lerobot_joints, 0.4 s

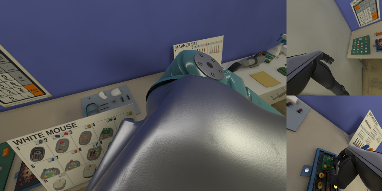R joints -65 1 20 132 -19 -54 83, 39 -430 837, 0 0 -100, 21 -98 0, 6, tips 17 31 106, 18 62 108, 7 43 73. L joints 21 78 19 113 79 -93 19, 399 459 1240, 0 0 -100, -100 0 0, 96, tips 15 12 123, 21 -106 124, 4 -106 125. Torso joints 405. Base. Head -69 51. Camera 66 -71 1455, 23 -59 -78, -93 -36 0
{"right_j1.pos": -65.3, "right_j2.pos": 0.9, "right_j3.pos": 20.4, "right_j4.pos": 131.8, "right_j5.pos": -19.4, "right_j6.pos": -54.1, "right_j7.pos": 83.1, "right_grip.pos": 6, "right_thumb_x.pos": 17.2, "right_thumb_y.pos": 31.5, "right_thumb_z.pos": 106.1, "right_index_x.pos": 18.2, "right_index_y.pos": 61.9, "right_index_z.pos": 108.1, "right_middle_x.pos": 6.7, "right_middle_y.pos": 43.5, "right_middle_z.pos": 73.4, "left_j1.pos": 20.6, "left_j2.pos": 78.4, "left_j3.pos": 18.9, "left_j4.pos": 113.1, "left_j5.pos": 79.4, "left_j6.pos": -93.1, "left_j7.pos": 19.0, "left_grip.pos": 100, "left_thumb_x.pos": 15.1, "left_thumb_y.pos": 12.0, "left_thumb_z.pos": 123.1, "left_index_x.pos": 21.2, "left_index_y.pos": -105.7, "left_index_z.pos": 124.2, "left_middle_x.pos": 4.1, "left_middle_y.pos": -106.2, "left_middle_z.pos": 125.3, "t1.pos": 404.7, "forward.pos": 0.0, "left.pos": 0.0, "turn_left.pos": 0.0, "pan.pos": -68.9, "tilt.pos": 51.1}

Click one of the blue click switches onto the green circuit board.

{"right_j1.pos": -64.9, "right_j2.pos": 6.0, "right_j3.pos": 21.1, "right_j4.pos": 137.2, "right_j5.pos": -14.3, "right_j6.pos": -54.9, "right_j7.pos": 73.8, "right_grip.pos": 7, "right_thumb_x.pos": 17.2, "right_thumb_y.pos": 30.9, "right_thumb_z.pos": 106.1, "right_index_x.pos": 18.2, "right_index_y.pos": 61.9, "right_index_z.pos": 108.1, "right_middle_x.pos": 6.6, "right_middle_y.pos": 43.5, "right_middle_z.pos": 73.6, "left_j1.pos": 20.9, "left_j2.pos": 78.8, "left_j3.pos": 18.5, "left_j4.pos": 113.2, "left_j5.pos": 79.6, "left_j6.pos": -92.8, "left_j7.pos": 19.3, "left_grip.pos": 100, "left_thumb_x.pos": 15.1, "left_thumb_y.pos": 12.0, "left_thumb_z.pos": 123.1, "left_index_x.pos": 21.2, "left_index_y.pos": -105.7, "left_index_z.pos": 124.2, "left_middle_x.pos": 4.1, "left_middle_y.pos": -106.2, "left_middle_z.pos": 125.3, "t1.pos": 404.2, "forward.pos": 0.0, "left.pos": 0.0, "turn_left.pos": 0.0, "pan.pos": -68.9, "tilt.pos": 51.1}
